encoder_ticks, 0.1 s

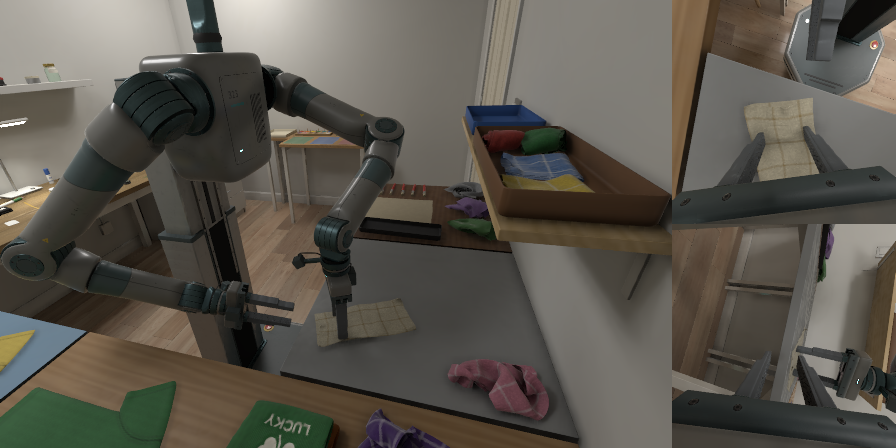R joints -51 20 -20 113 -140 -21 -129, 248 -175 760, 93 25 -26, 26 7 96, 48. L joints 72 -12 -116 87 -108 68 -47, 398 -185 774, 0 0 -100, -44 90 0, 70. Torso joints 793. Camera 591 -769 1377, -27 85 -46, 96 28 -5
1464,2275,1823,3333,457,1812,584,48,2872,1907,723,3043,823,2820,1518,70,793

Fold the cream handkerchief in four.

1464,2275,1823,3334,457,1813,584,48,2876,1908,705,3089,805,2814,1485,70,793
